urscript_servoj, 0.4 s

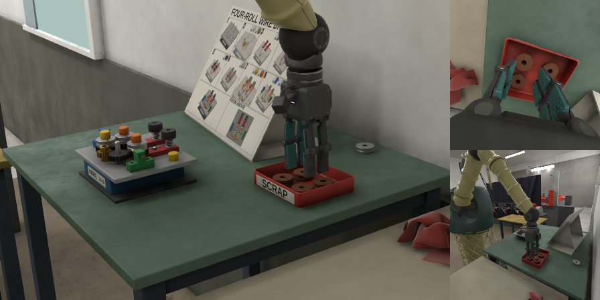R joints 135 14 -10 97 -6 -36 8, 756 -431 923, 0 -1 -100, 34 94 -1, 44. Torso joints 638. Base. Camera -263 -1078 1379, 73 60 -34, 62 -78 -5
servoj([2.3614, 0.2474, -0.1728, 1.6946, -0.0967, -0.6346, 0.1318])
rq_move(155)
set_torso([0.638])
set_base([0.000, 0.000, 0.0000])

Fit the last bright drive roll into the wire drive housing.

servoj([2.2527, 0.2310, -0.1293, 1.4568, -0.0721, -0.7729, 0.1414])
rq_move(143)
set_base([0.000, 0.000, 0.0001])
